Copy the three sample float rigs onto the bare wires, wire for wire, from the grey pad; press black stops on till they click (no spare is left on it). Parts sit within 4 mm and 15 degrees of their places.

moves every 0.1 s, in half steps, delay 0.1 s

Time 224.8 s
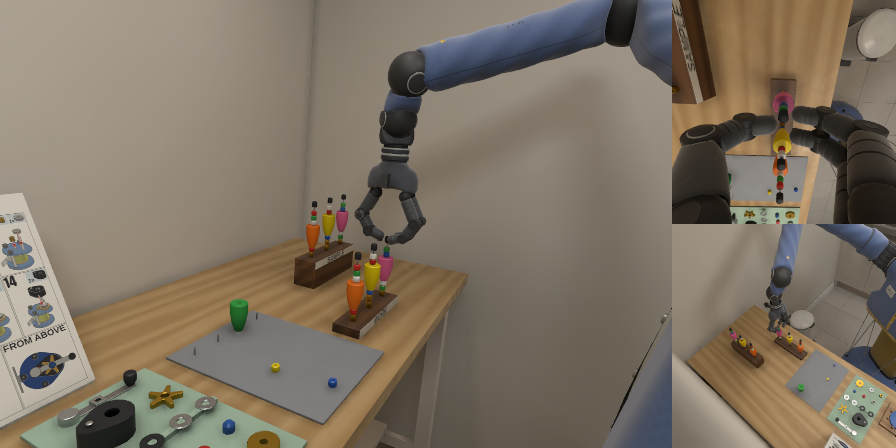C513 R534559485500600500588500452015t500480659i515518660m485518660e636435473

hold
hold
R501496496
hold
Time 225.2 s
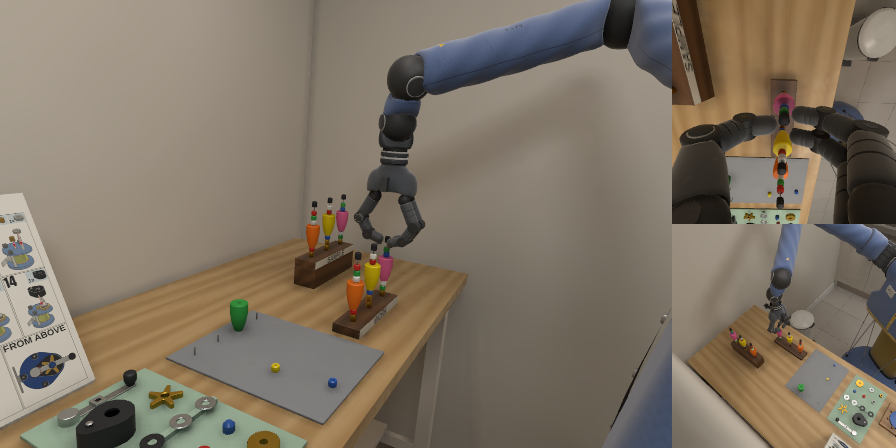C513 R533560485500600500588500452015t500480659i515518660m485518660e635436473

hold
Rt500504500i500496500m500496500
Rt500505500i500495500m500495500
Rt500505500i500495500m500495500
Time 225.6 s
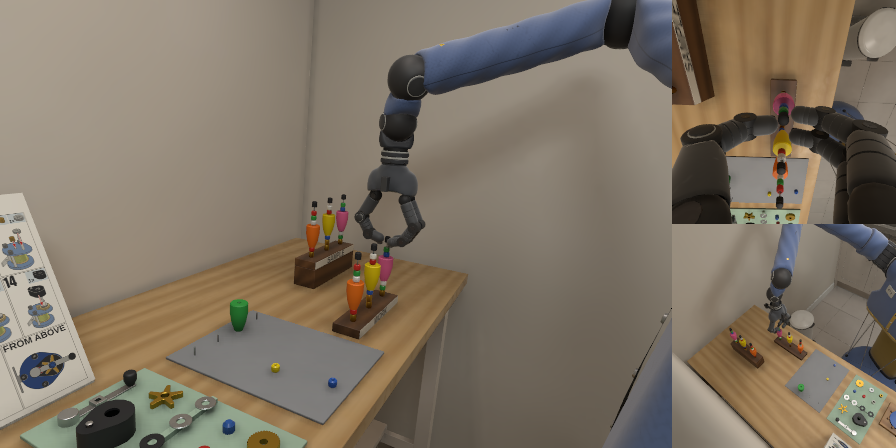C513 R533560485500600500588500452011t500482659i515516660m485516660e635436473

Rt500501500i500495500m500495500
Rt500498499i500495500m500495500
Ri500501500m500495500
Rt500501499i500499499m500500499
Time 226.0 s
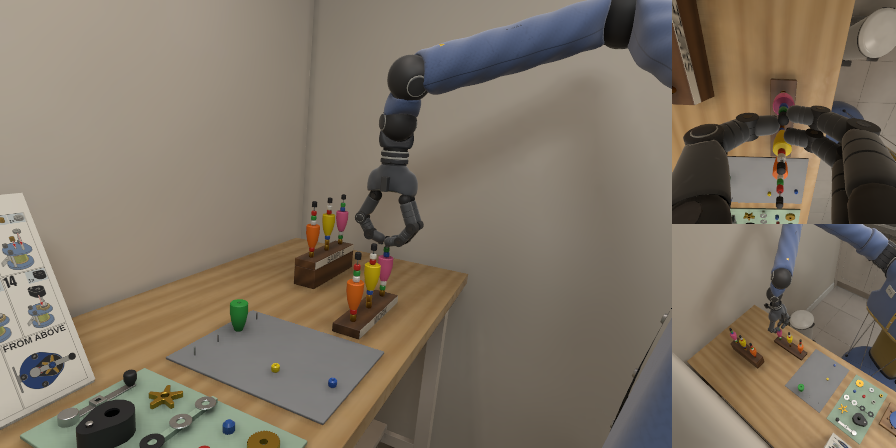C513 R534560485500600500588500452006t500483659i515512661m485510660e635436473

Rt500503499i500498499m500501499
Ri500498499
R498496498i500498499
R501492496
R501492496
R498492498
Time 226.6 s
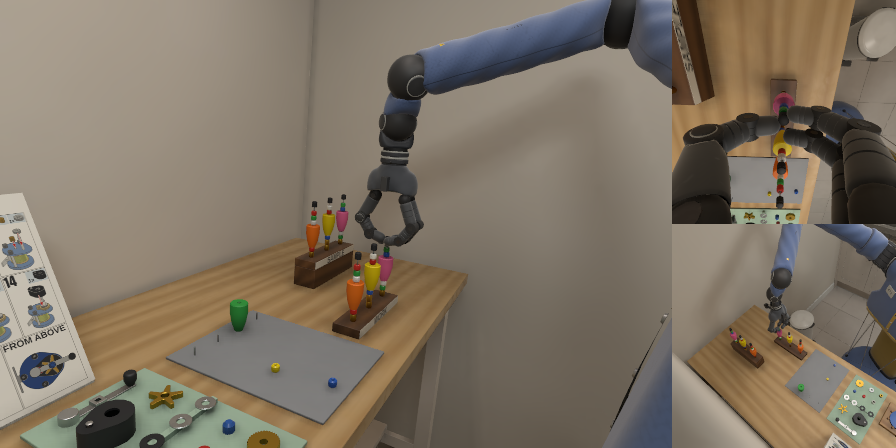C513 R534560485500600500588500452005t500484658i515513660m485510659e636436473

Rt500502499m500499500
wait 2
R501496496t500501500i500498499
Rt500499500i500499500m500501500
Rt500498500i500502500m500502500
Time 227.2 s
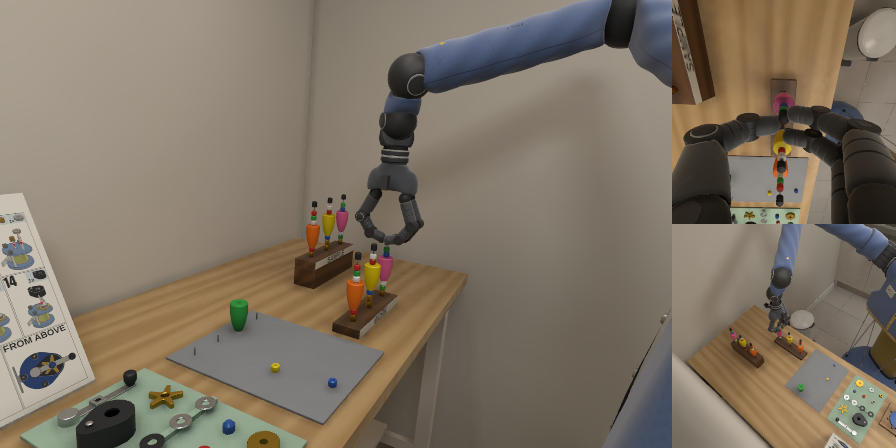C513 R534559485500600500588500452005t500484659i515513661m485509659e636436473

Rt500497500i500503500m500504500
Rt500496500i500505500m500505500
Rt500493500i500508500m500510501
Rt500492500i500510500m500512501
hold
